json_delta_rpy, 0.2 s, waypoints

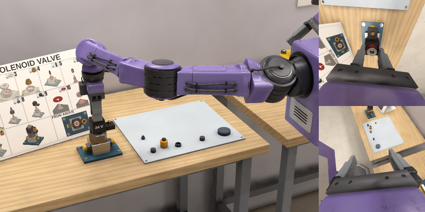R 304 28 1173, 19 72 -67, 98 -13 14, 94. L 447 650 985, 0 0 -100, -100 5 0, 38. Base. Camera -1035 912 1782, 85 -27 -46, -31 -95 -2

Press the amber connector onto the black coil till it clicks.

{"right": {"position": {"x": -0.1, "y": 0.0, "z": 0.0}}, "left": {"position": {"x": -0.3, "y": -2.4, "z": 16.0}, "rotation": {"roll": 0.3, "pitch": -0.5, "yaw": 0.5}}, "base": {"forward": 0.1, "left": 0.0, "turn_left": 0.0}}
